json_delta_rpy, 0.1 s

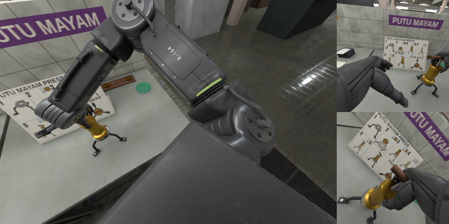R 513 7 216, 1 0 -100, 98 -20 1, 52, tips 13 10 104, 18 75 105, 4 74 105, -11 69 102, -23 70 92. L 442 272 281, 6 -71 -71, -100 -9 0, 81, tips 13 10 103, 18 -89 104, 3 -90 105, -11 -90 102, -24 -88 86. Base. Camera 101 -51 629, 38 -42 -82, -74 -68 0

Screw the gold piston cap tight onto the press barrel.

{"right": {"position": {"x": 0.2, "y": 0.1, "z": -0.6}, "rotation": {"roll": 0.0, "pitch": 0.0, "yaw": -6.7}, "grip": 0.45}}
